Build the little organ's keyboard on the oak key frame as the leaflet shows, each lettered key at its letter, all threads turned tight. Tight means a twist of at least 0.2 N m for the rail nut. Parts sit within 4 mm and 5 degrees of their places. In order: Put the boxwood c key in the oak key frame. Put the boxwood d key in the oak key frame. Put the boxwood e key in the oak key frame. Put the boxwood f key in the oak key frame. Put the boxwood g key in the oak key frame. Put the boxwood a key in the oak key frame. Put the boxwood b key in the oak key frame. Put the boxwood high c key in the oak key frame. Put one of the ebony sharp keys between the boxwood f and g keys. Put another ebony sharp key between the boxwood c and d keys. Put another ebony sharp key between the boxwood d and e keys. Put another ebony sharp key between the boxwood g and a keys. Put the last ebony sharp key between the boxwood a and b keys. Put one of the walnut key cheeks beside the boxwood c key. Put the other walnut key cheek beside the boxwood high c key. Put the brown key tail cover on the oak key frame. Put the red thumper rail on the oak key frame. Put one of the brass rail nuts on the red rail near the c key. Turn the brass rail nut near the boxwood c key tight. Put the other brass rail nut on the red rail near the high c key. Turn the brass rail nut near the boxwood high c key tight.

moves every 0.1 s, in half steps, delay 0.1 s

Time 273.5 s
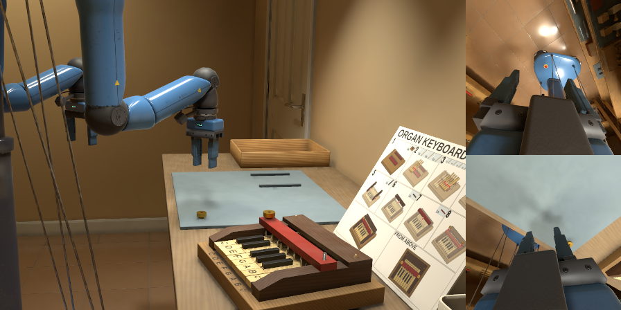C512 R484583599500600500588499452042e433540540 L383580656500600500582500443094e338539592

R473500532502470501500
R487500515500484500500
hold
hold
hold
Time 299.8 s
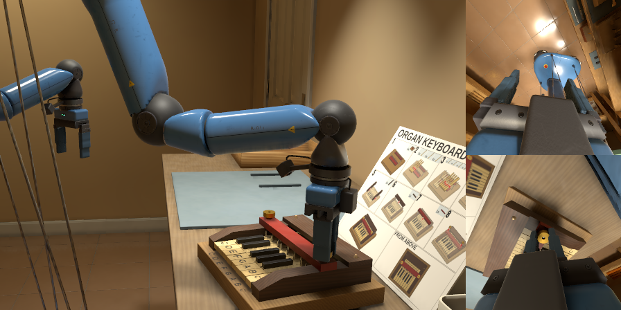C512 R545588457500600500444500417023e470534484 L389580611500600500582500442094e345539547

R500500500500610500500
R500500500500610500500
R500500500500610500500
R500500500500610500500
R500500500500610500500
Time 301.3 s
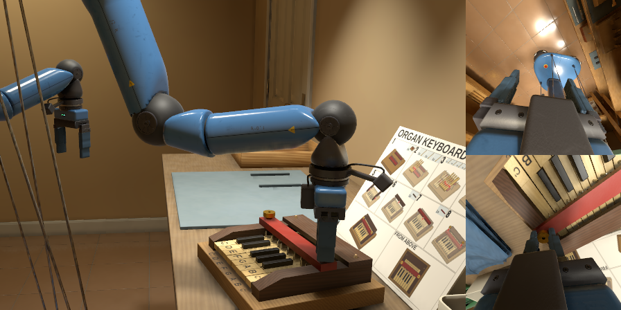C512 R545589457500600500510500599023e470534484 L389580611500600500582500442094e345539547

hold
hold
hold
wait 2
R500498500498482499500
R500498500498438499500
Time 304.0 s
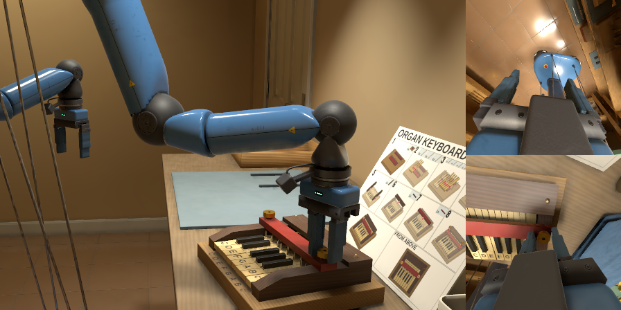C512 R545589457500600500569500428034e470534484 L389580611500600500582500442094e345539547

R500498500498390499500
R499500502500390500500
R500500500500392500500
R500500500500392500500
R500500500500408500494
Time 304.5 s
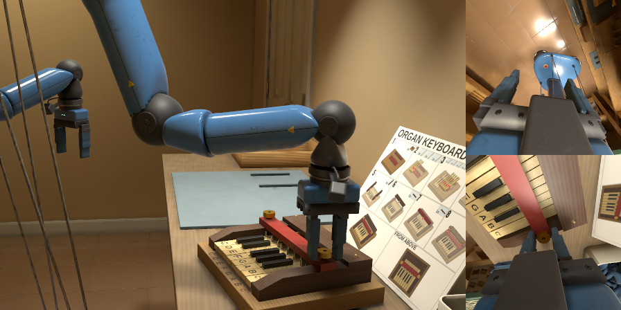C512 R545589457500600500597499525034e470534484 L389580611500600500582500442094e345539547

R500500500500450500500
hold
hold
R500498500500500500494
hold
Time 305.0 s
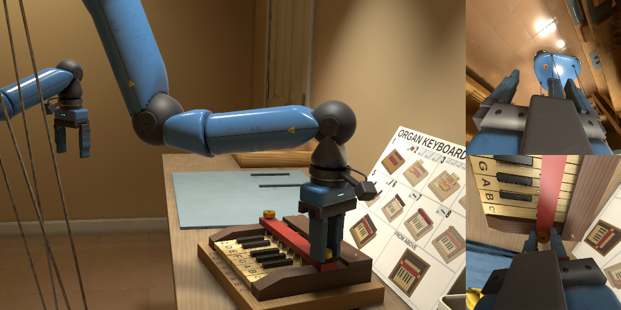C512 R545589457500600500577499563028e470534484 L389580611500600500582500442094e345539547

R500498500500500500494
hold
R500498500500518500500
R500498500500562500500
R500498500500596500500
R500498500500608500500
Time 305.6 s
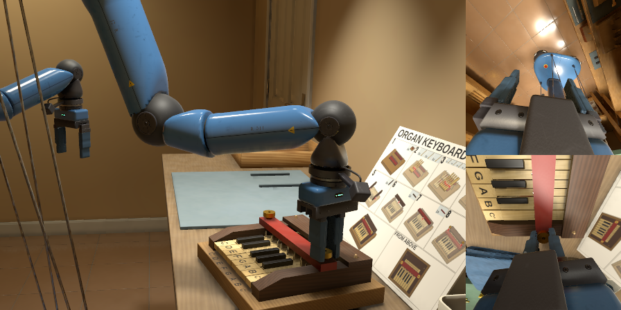C512 R545589457500600500589500545023e470534484 L389580611500600500582500442094e345539547

R500498500500610500500
R500498500500608500500
R502498501500608500500
R502500501500610500500
R500500500500610500500
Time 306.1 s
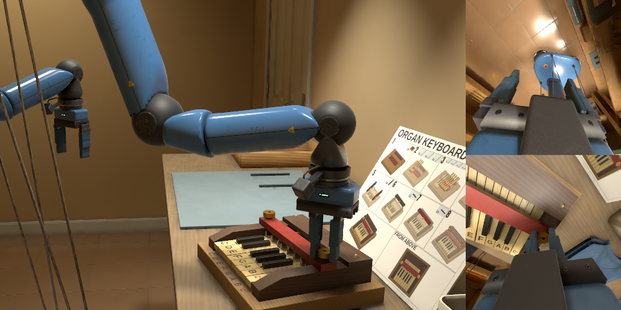C512 R545589457500600500578500437023e470534484 L389580611500600500582500442094e345539547

R500500500500610500500
R502500501500610500500
R502500501500610500500
R502500501501610498500
R500500500501608498500
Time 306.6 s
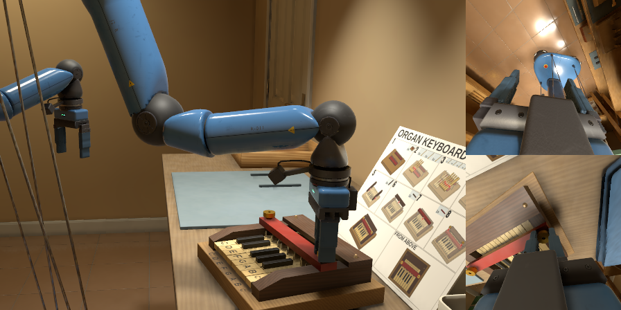C512 R545589457500600500493500400023e470534484 L389580611500600500582500442094e345539547

R500500500500608500500
R500500500500610500500
R500500500501610498500
R500500500501610498500
R500500500501610498500
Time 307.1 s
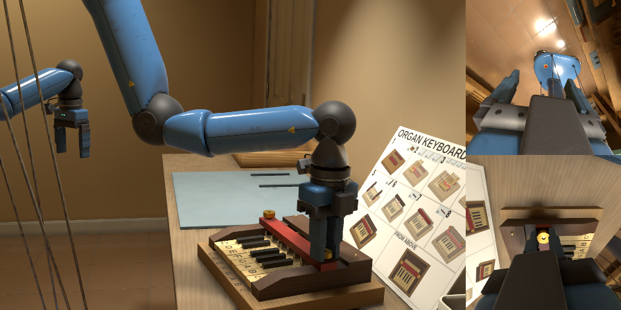C512 R545589457500600500410500457023e470534484 L389580611500600500582500442094e345539547

R500500500501610498500
R500500500501610498500
R500500500501610498500
R500500500500610500500
R500500500500608500500
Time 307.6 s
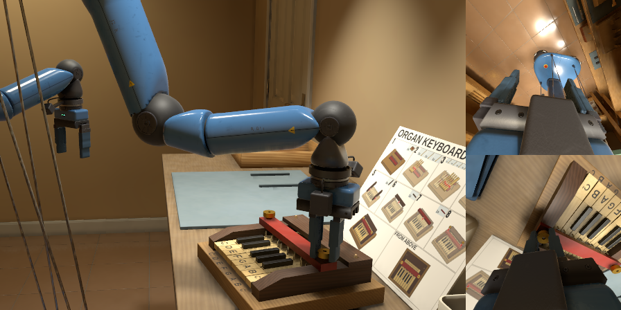C512 R545589457500600500418500557023e470534484 L389580611500600500582500442094e345539547

R500500500500608500500
R500500500500610500500
R500500500500592500500
R500500500500548500500
R500500500500514500500
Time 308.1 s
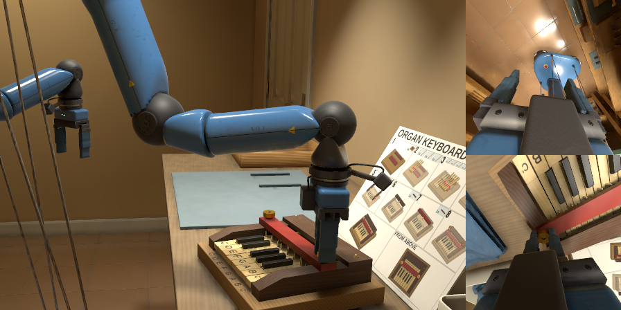C512 R545589457500600500504500600023e470534484 L389580611500600500582500442094e345539547

hold
hold
R500500500500500500511
hold
hold
hold
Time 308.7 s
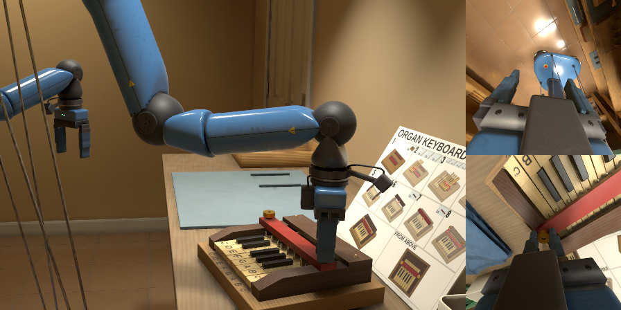C512 R545589457500600500510500599032e470534484 L389580611500600500582500442094e345539547

hold
hold
R500498500500482500500
R500498500500440500500
R500500500500404500500
R500500500500392500500
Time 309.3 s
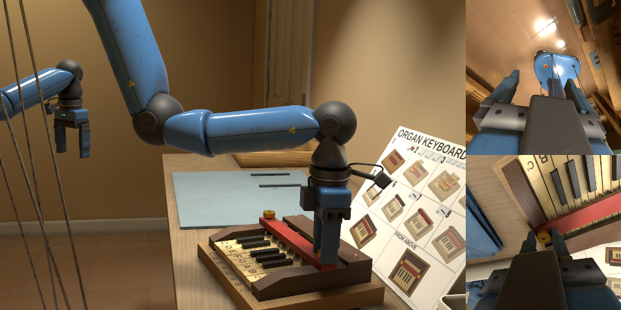C512 R545589457500600500469500595034e470534484 L389580611500600500582500442094e345539547

R500500500500390500500
R500500500500390500500
R500500500500390500500
R500498500500392500500
R500498500500392500500
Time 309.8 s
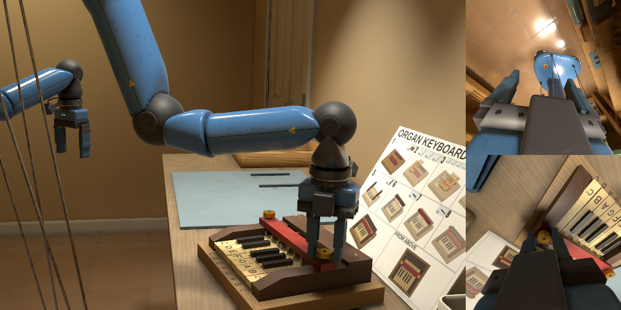C512 R545589457500600500405500530034e470534484 L389580611500600500582500442094e345539547

R500500500500390500500
R500500500500390500500
R498500499500390500500
R498500499500390500500
R500500500500392500500
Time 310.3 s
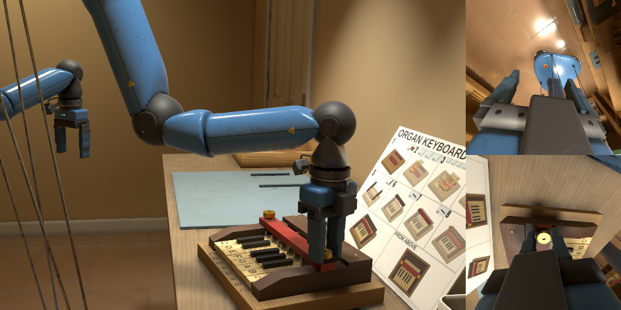C512 R545589457500600500435500424034e470534484 L389580611500600500582500442094e345539547

R500498500500392500500
R500498500500390500500
R500500500500390500500
R500500500498390499500
R500500500498392499500
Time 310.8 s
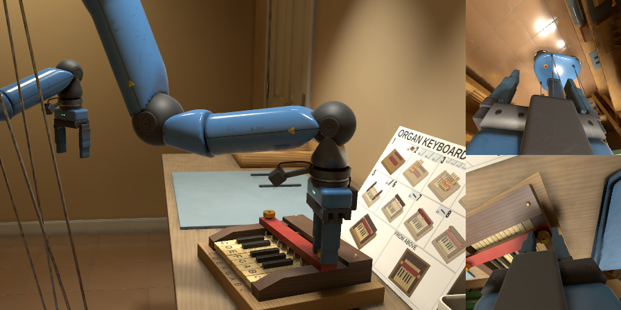C512 R545589457500600501524500403034e470534484 L389580611500600500582500442094e345539547

R500500500499390502500
R500498500499390502500
R500498500500392500500
R500500500500390500500
R500500500500390500500
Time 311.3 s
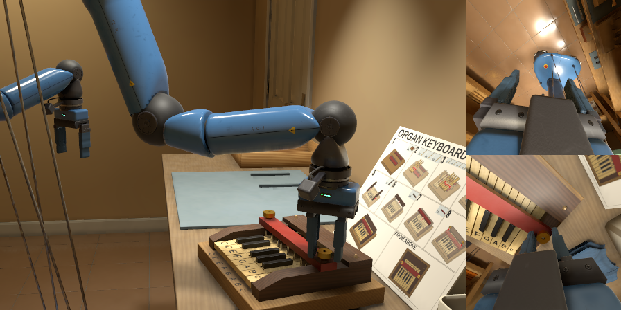C512 R545589457500600500596500473034e470534484 L389580611500600500582500442094e345539547

R500500500500392500500
R500500500500390500500
R500500500498408499494
R500498500498452499500
R497498501500486500500
